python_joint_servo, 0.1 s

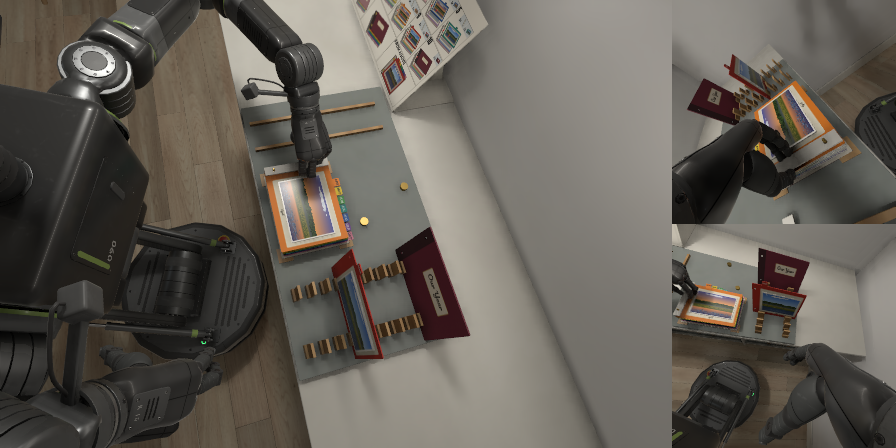R joints 131 64 -72 130 127 -102 84, 251 -189 1104, -42 22 -88, 90 -1 -44, 96, tips 15 -12 123, 23 106 124, 6 106 125, -10 40 66, -22 39 60. L joints 77 76 -72 122 102 -59 -28, 384 233 870, -2 1 -100, -36 93 1, 16, tips 14 -31 124, 23 -62 125, 6 -63 125, -11 -42 57, -22 -42 51. Torso joints 214. Base. Camera 426 -155 1592, 6 33 -94, 99 8 9
right.servo_j([2.291, 1.117, -1.259, 2.277, 2.213, -1.773, 1.460])
right.gripper.move(0.096)
right.move_thumb(0.015, -0.012, 0.123)
right.move_index(0.023, 0.106, 0.124)
right.move_middle(0.006, 0.106, 0.125)
right.move_ring(-0.010, 0.040, 0.066)
right.move_little(-0.022, 0.039, 0.060)
left.servo_j([1.345, 1.326, -1.259, 2.134, 1.782, -1.027, -0.484])
left.gripper.move(0.016)
left.move_thumb(0.014, -0.031, 0.124)
left.move_index(0.023, -0.062, 0.125)
left.move_middle(0.006, -0.063, 0.125)
left.move_ring(-0.011, -0.042, 0.057)
left.move_little(-0.022, -0.042, 0.051)
torso.move(0.214)
base.move(0.000, 0.000, 0.000)

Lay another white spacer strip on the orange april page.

right.move_middle(0.005, 0.106, 0.125)
right.move_ring(-0.010, 0.040, 0.067)
right.move_little(-0.021, 0.038, 0.060)
left.gripper.move(0.002)
left.move_thumb(0.015, -0.040, 0.122)
left.move_index(0.023, -0.058, 0.124)
left.move_middle(0.006, -0.059, 0.123)
left.move_ring(-0.011, -0.043, 0.056)
left.move_little(-0.021, -0.041, 0.052)
